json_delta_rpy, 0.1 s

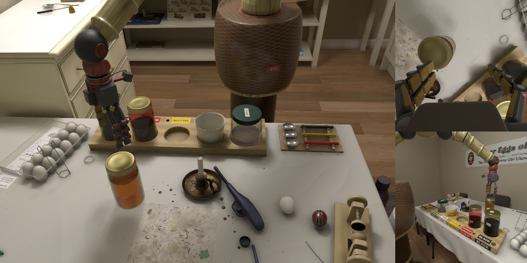R 513 -651 224, 0 -3 -100, -89 -46 1, 116. Camera 1325 -535 837, -77 14 -63, 22 97 -6

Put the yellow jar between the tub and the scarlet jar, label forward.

{"arm": {"position": {"x": 18.6, "y": 2.4, "z": -2.2}, "rotation": {"roll": -0.8, "pitch": -0.1, "yaw": -0.1}}}
